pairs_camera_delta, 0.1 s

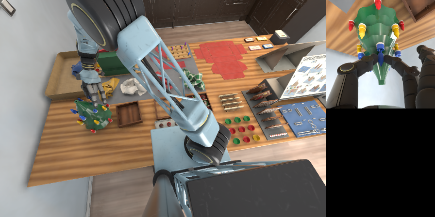R -456 -74 743, -24 84 49, 84 43 -33, 9, tips 0 -17 175, 30 94 177, 0 16 178, -30 94 176. Base. Camera 1656, 0 -43 -90

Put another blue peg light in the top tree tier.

position x=+1 y=+4 z=+8 grip=-9 thumb thumb_x=+0 thumb_y=+8 thumb_z=-4 middle middle_x=+0 middle_y=-14 middle_z=-5 ring ring_x=+0 ring_y=+0 ring_z=+0 | base forward=+0 left=+0 turn_left=+0.0
